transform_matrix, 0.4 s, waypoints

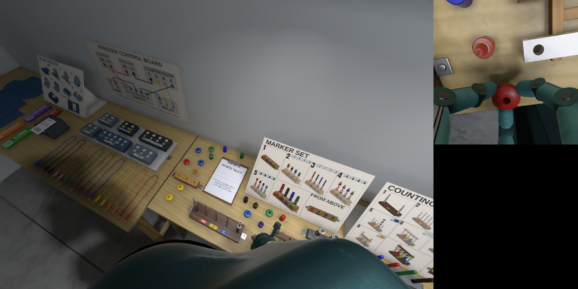R 92 -249 816, 0 0 -100, -98 18 0, 28, tips 0 -21 152, 20 11 152, -20 11 152. Base. Head -35 52. Camera 92 -43 1662, 50 -35 -79, -57 -82 0
matrix: -0.178 -0.984 -0.001 0.092 -0.984 0.178 -0.004 -0.249 0.004 0.001 -1.000 0.816; gripper: 0.028; thumb: 0.000 -0.021 0.152; index: 0.020 0.011 0.152; middle: -0.020 0.011 0.152
base: 0.000 0.000 0.000
head: -0.610 0.907

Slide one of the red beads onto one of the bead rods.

matrix: -0.188 -0.982 0.014 0.149 -0.982 0.187 -0.027 -0.267 0.024 -0.019 -1.000 0.964; gripper: 0.013; thumb: 0.000 -0.013 0.148; index: 0.009 0.005 0.147; middle: -0.009 0.005 0.147
head: -0.608 0.907
